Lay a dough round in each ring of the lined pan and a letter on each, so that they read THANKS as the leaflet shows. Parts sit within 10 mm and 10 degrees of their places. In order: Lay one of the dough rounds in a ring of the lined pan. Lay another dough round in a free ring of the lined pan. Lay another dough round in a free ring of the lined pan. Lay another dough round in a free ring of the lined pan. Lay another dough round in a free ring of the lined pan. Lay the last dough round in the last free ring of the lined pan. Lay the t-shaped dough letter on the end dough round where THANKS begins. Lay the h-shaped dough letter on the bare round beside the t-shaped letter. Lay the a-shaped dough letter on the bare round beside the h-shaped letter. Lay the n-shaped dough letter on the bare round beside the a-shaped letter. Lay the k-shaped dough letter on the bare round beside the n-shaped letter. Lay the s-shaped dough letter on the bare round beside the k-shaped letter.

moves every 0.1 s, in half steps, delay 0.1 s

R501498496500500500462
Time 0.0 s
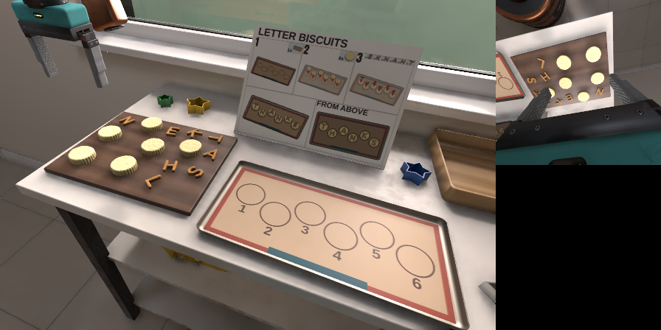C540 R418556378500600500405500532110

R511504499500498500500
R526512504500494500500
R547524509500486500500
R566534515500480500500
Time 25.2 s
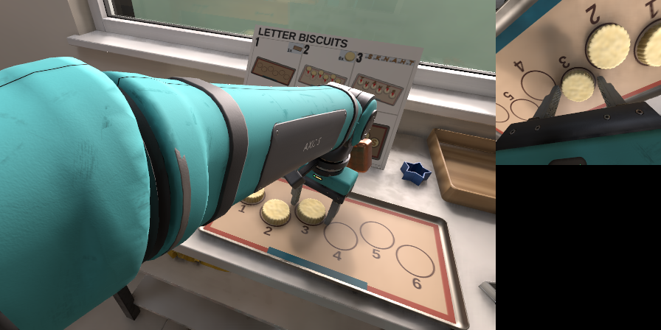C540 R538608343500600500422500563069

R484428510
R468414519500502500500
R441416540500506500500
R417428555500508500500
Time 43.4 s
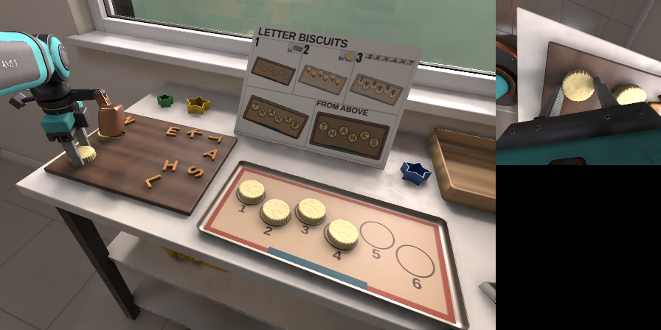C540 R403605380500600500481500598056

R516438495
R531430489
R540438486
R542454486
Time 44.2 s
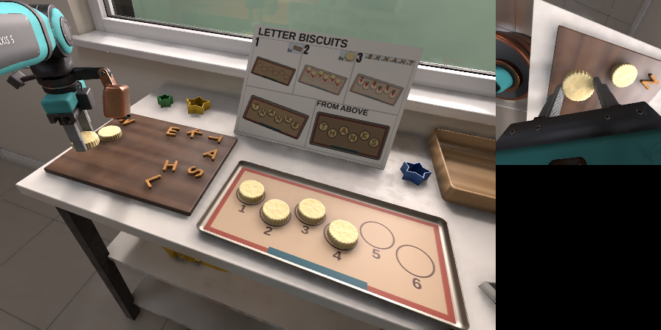C540 R410593378500600500481500598056

hold
R521490492
R545484485
R576480474
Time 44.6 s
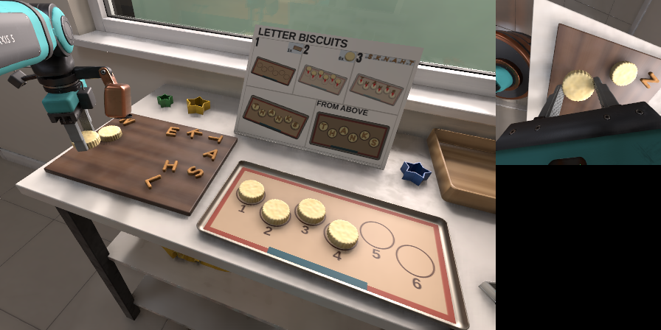C540 R411592377500600500481500598056

R599480467
R620486461
R634490458
R643494456
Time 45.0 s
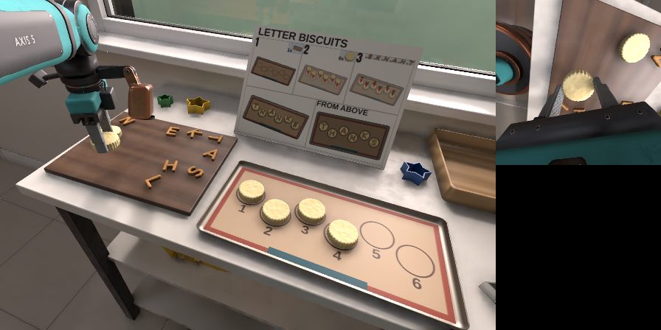C540 R426590373500600500481500598056

R647496456
R647496456
R648496454
R648498454
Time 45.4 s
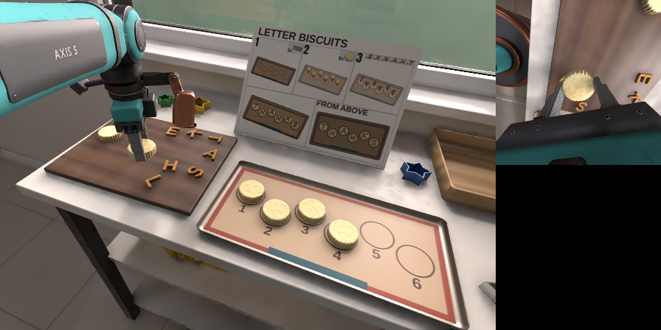C540 R446589367499600500481500598056

R648498454
R648498454
R647498456
R647498456
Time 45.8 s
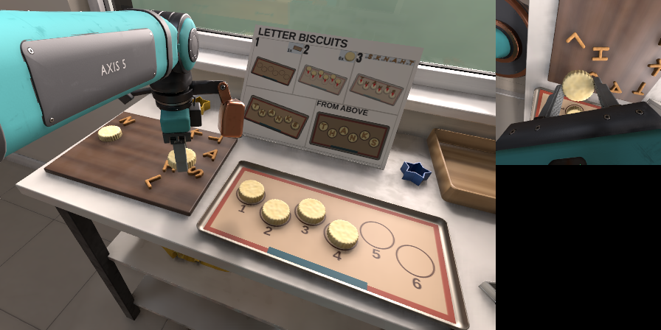C540 R472589359499600500481500598056

R647498456
R648498454
R650498454
R650498454
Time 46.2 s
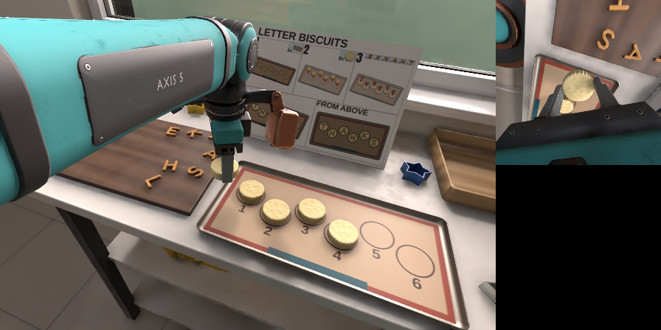C540 R494590352499600500481500598056

R649498456
R647498456
R647498456
R647498456
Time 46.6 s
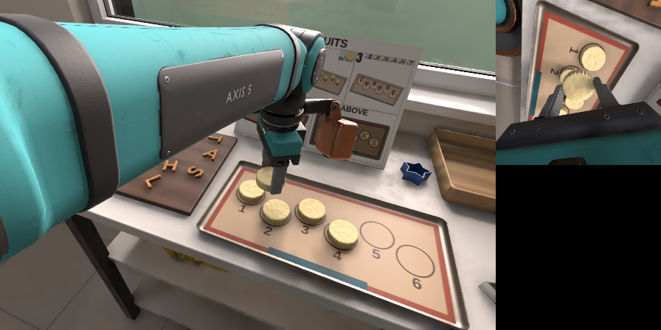C540 R517590346499600500481500598056

R647498456
R647502456
R645506455
R640510458
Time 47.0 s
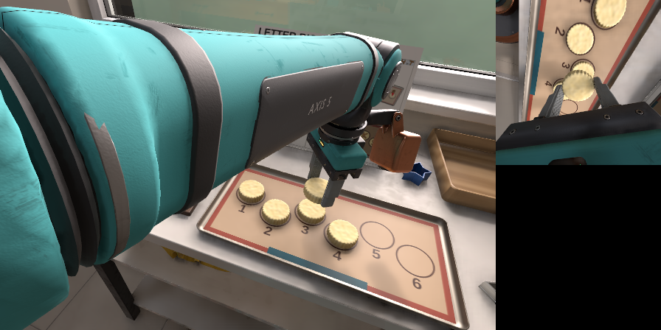C540 R537590340499600500481500598056

R631518459
R617528465
R601538468
R577550477
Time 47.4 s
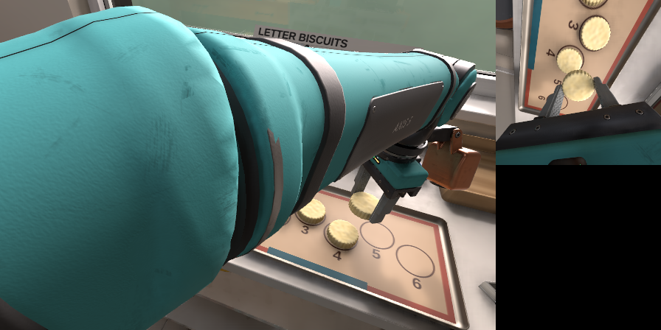C540 R558592333499600500481500598056

R554558484
R528560490
R512556496
R503546497
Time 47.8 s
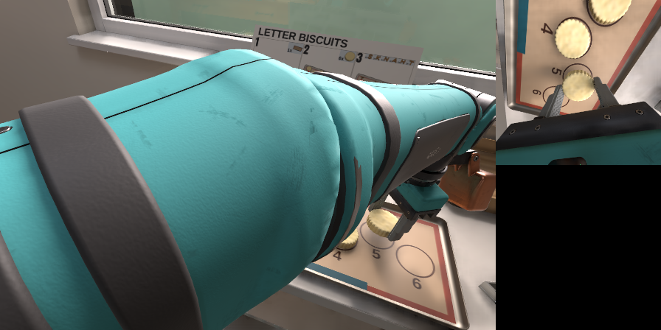C540 R569602330500600500481500598056

R501534498500500500514
R498522499500500500513
R498510499
hold
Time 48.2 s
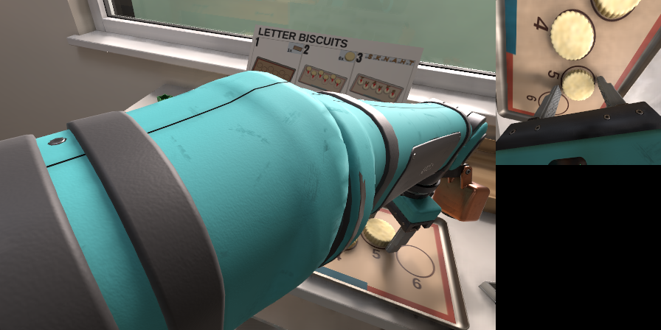C540 R569608330500600500481500598069

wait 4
R496498501
R494498500
hold
hold
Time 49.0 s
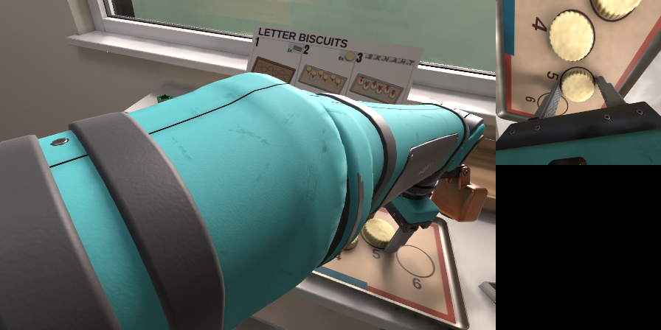C540 R569608330500600500481500598069

hold
hold
R498476499
R496452501
R481424506
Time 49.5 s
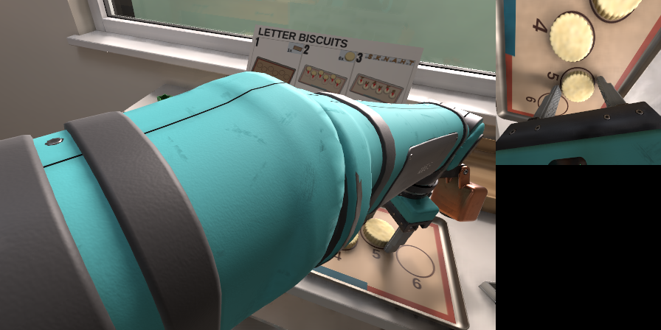C540 R569607330500600500481500598069

R462412513
R432414528
R404428542
R382450552
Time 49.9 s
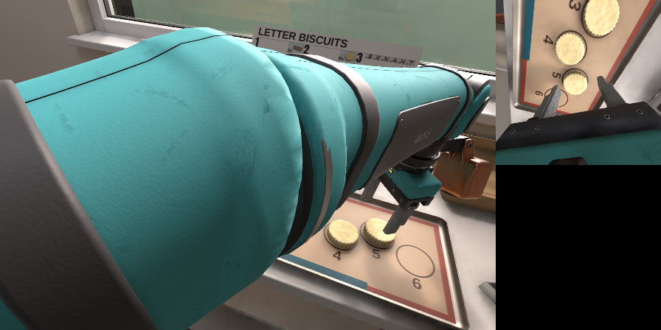C540 R563595333500600500481500598069

R372468557
R365482559
R364490561
R362496560
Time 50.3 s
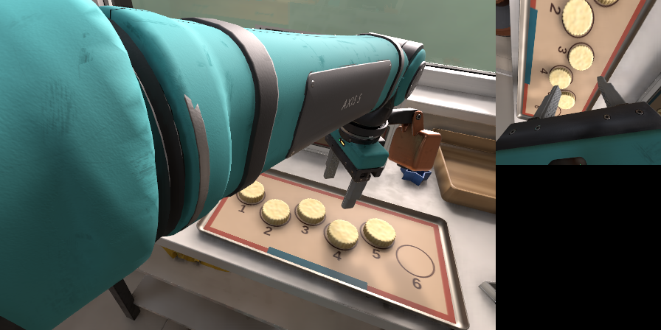C540 R544590342501600500481500598069

R362498560
R362498560
R362498560
R362498560
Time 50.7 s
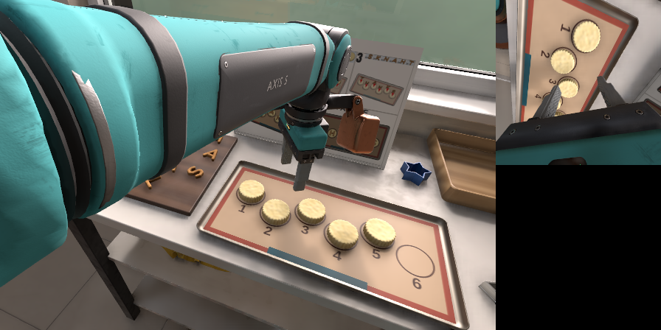C540 R523589352501600500481501598069

R362500560
R362500560
R362500560
R364500561
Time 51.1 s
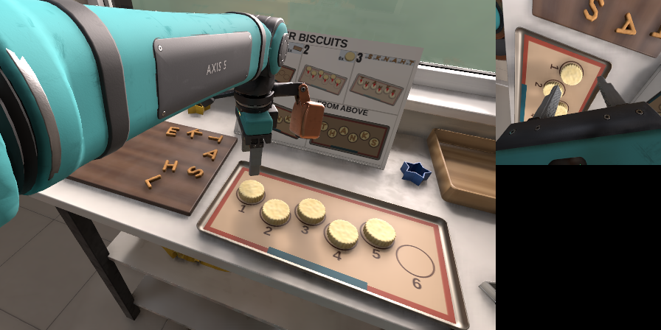C540 R502589361501600500481501598069

R364498561
R364498561
R362498560
R362498560
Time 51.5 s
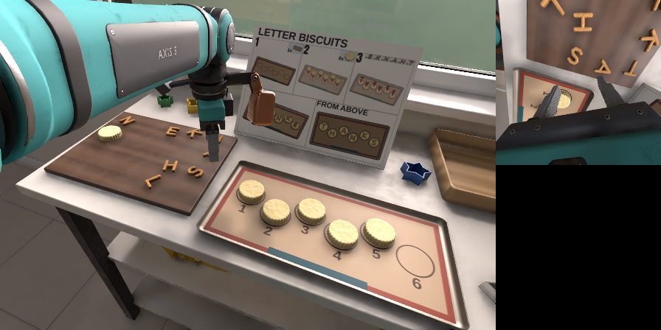C540 R481589371501600499481501598069

R364500561
R364500561
R364500561
R364498561
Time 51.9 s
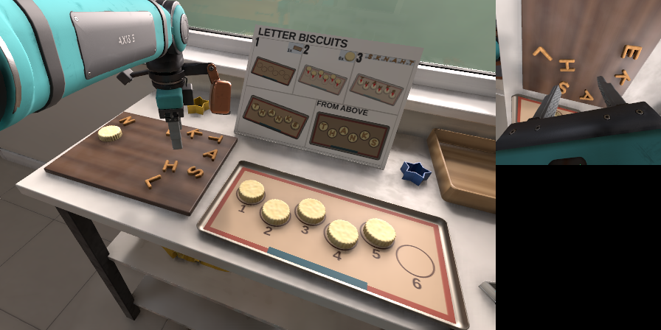C540 R463589380501600499481501598069

R364500561
R364500563
R364504561
R366508561
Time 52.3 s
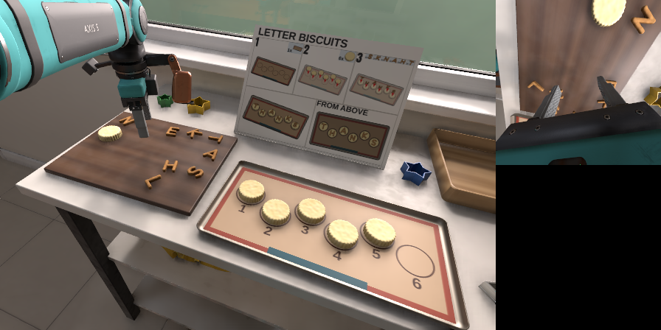C540 R439589391501600500481500598069

R371514559
R384520552
R400526543
R424530532
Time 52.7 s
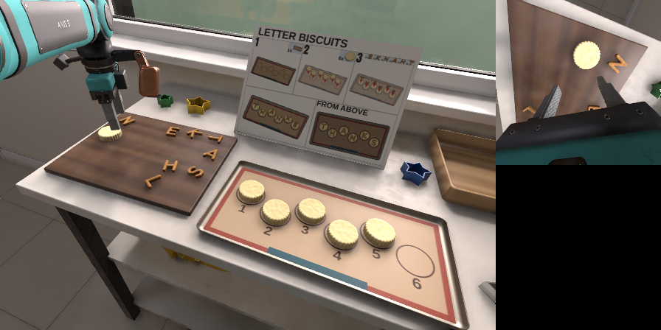C540 R421591399501600500481501598069

R446530522
R470522513
hold
hold
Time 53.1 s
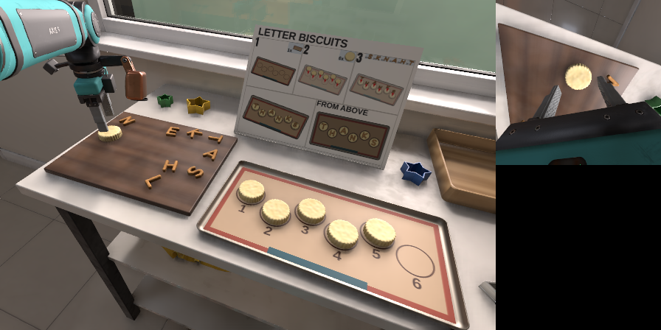C540 R411596404500600500481500598069

hold
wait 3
R505498497
R506498496
hold
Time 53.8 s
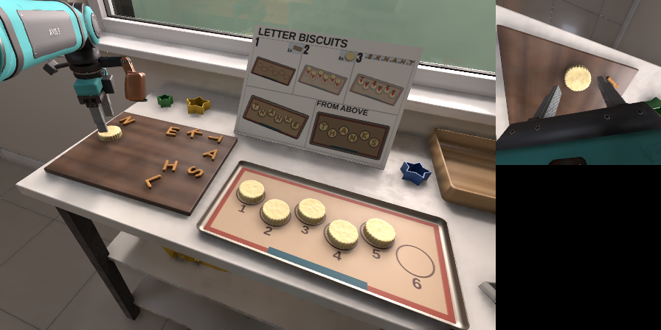C540 R411597404500600500481500598069

hold
hold
R499520497
R499542497
R499552497
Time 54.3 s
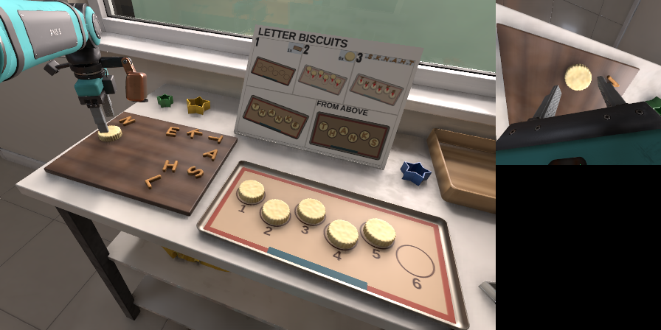C540 R411597404500600500481500598069

R499544497
R501526498
hold
hold
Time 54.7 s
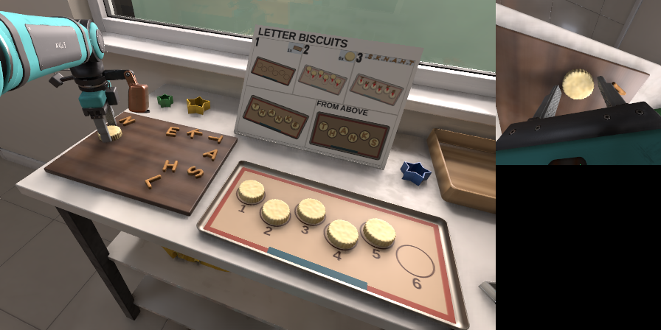C540 R411605404500600500481500598069

R501498498500500500484
hold
hold
hold
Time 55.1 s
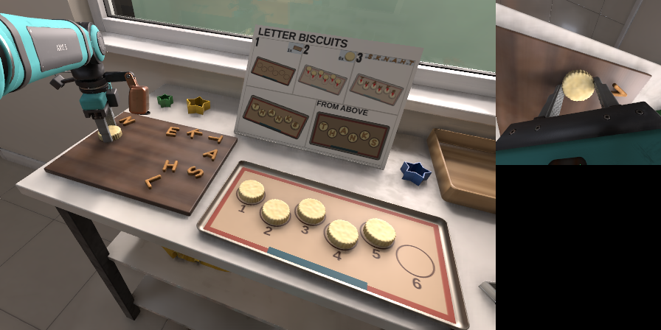C540 R411605404500600500481500598056

hold
R501498498502500501496
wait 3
R501478496
R504458495
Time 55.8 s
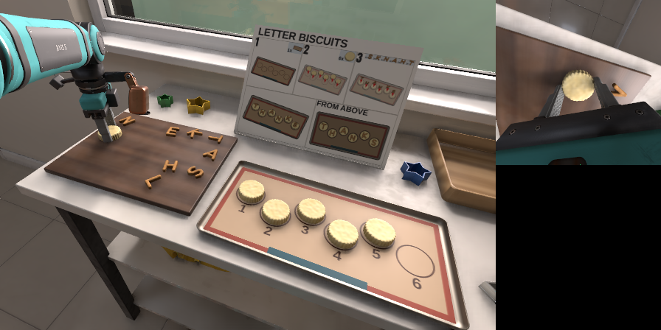C540 R410605404500600500481500598056

R516436490
R528428484
R538438481
R538452479
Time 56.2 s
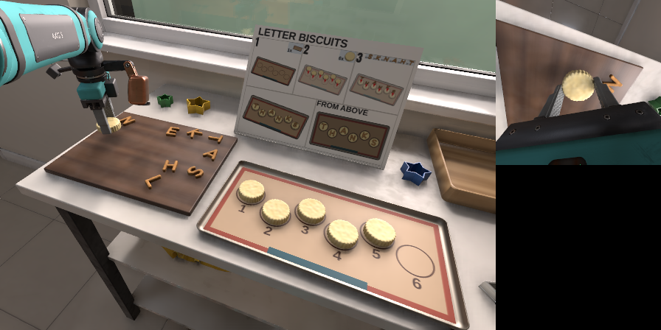C540 R412598403500600500481500598056

R529470482
hold
R508492494
hold
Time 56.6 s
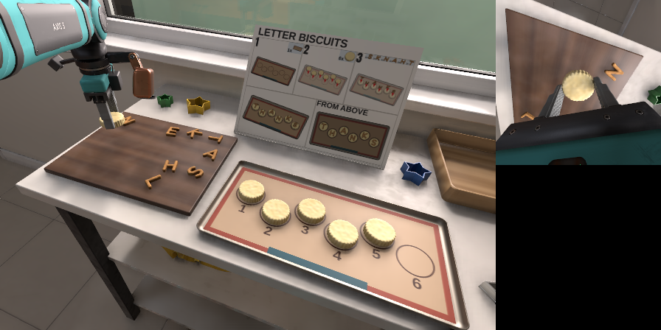C540 R417592400500600500481500598056

hold
R521490488
R541484478500502500500
R569480464
R589482453500504500500
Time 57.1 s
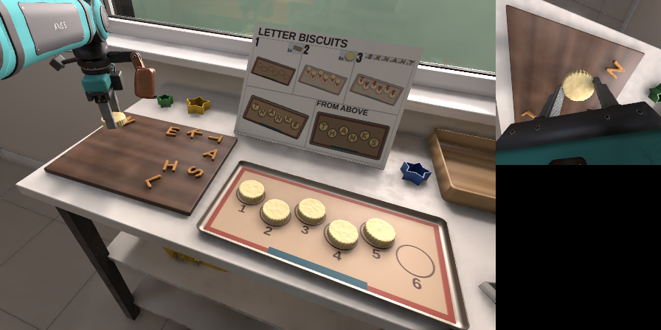C540 R418592400500600500481500598056

R609488443
R622490437500504500500
R632492432
R634494430501504498500
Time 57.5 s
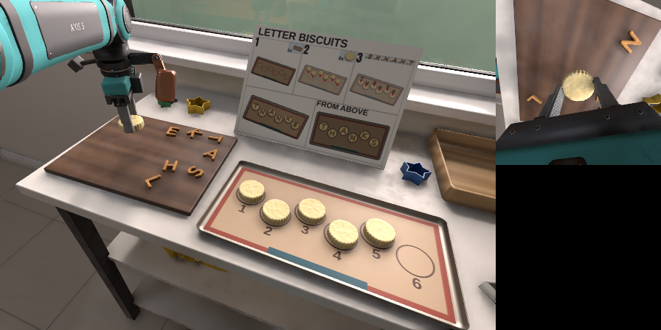C540 R434590392499600500483500599056

R634498430499504497500
R634498430499504497500
R634498430
R635498428500504500500
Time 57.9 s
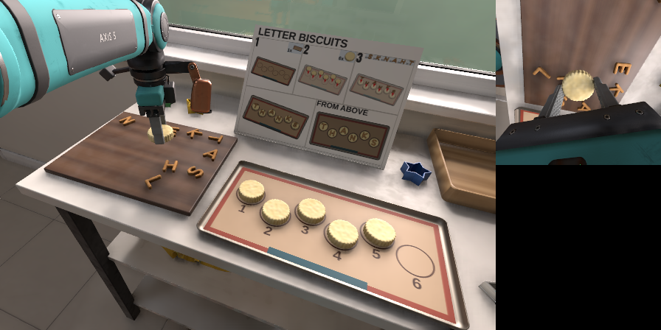C540 R455589381499600500485500599056

R634496430501504498500
R634498430
R634498430499504497500
R635498428
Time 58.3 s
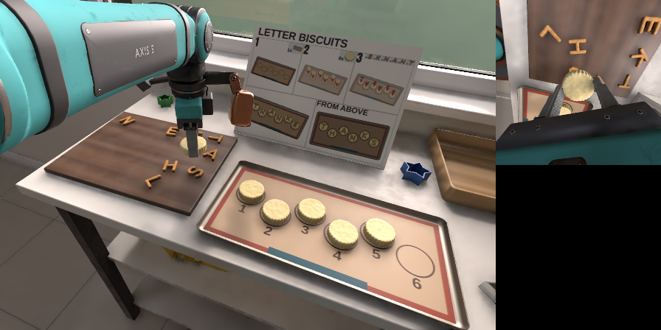C540 R476589371499600501487499599056

R634498430498504499500
R634496430499504497500
R634498430501504498500
R634498430499504497500
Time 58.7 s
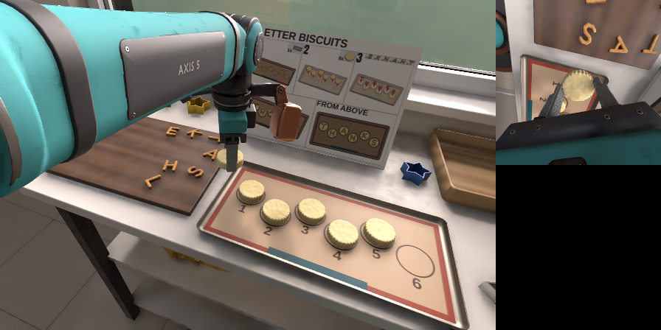C540 R496589360499600500489500599056

R634498430499504497500
R634498430499504497500
R634498430
R634498430501504498500
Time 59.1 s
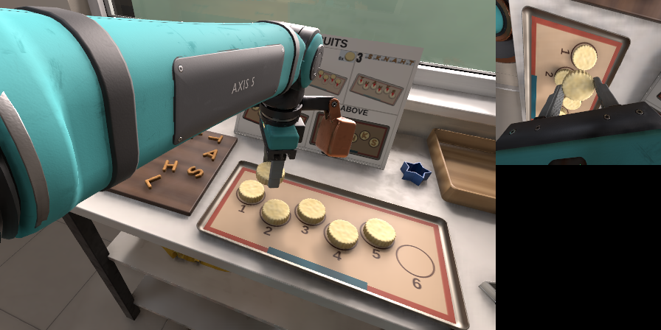C540 R517589349499600500491500600056

R634498430
R634498430498504499500
R634498430498504499500
R634500430
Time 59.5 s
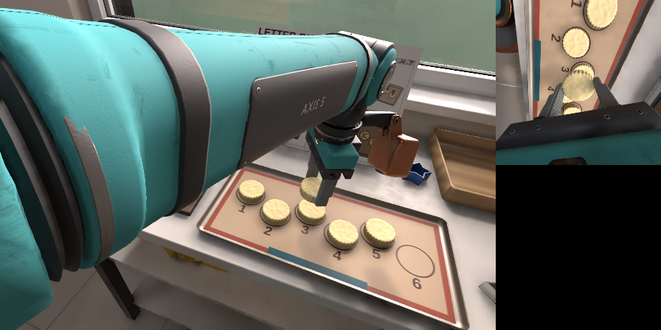C540 R538590339499600501493499600056

R634502432499504497500
R632506432499504497500
R626512436499504497500
R619520440
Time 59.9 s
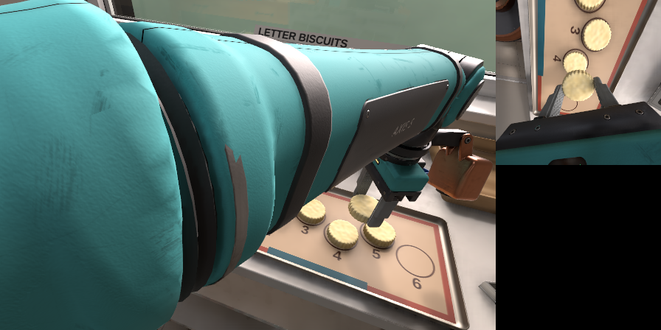C540 R559590328499600500495500600056

R604528446499504497500
R589538453
R564550464501504498500
R544558476
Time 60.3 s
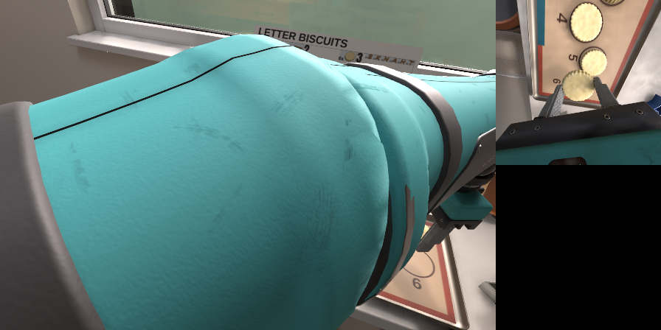C540 R576594319500600500497500600056

R523558487500502500500
R511554493
R503544497
R499534497500500500515
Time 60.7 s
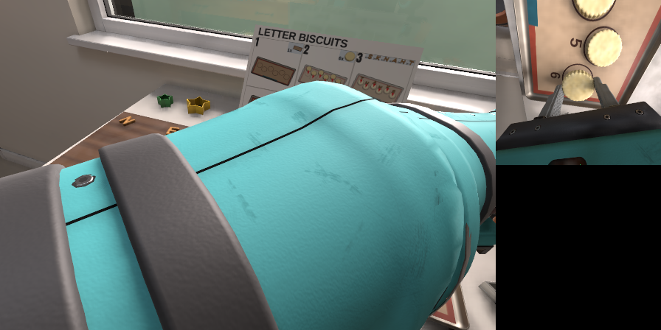C540 R582602316500600500498500600056

R496520499500500500513
hold
hold
R498498499
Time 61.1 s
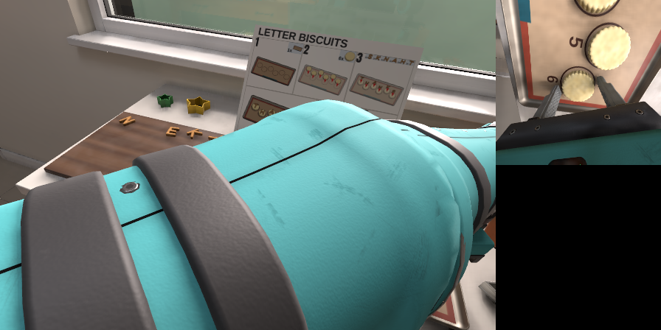C540 R582608316499600500498500600069

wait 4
R496496501
hold
hold
R496498499
hold
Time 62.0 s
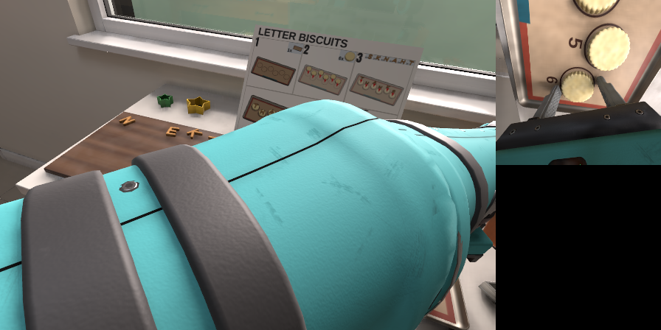C540 R582608316499600500498500600069

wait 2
R496474499
R496450501
R484424511
R466410527500502500460
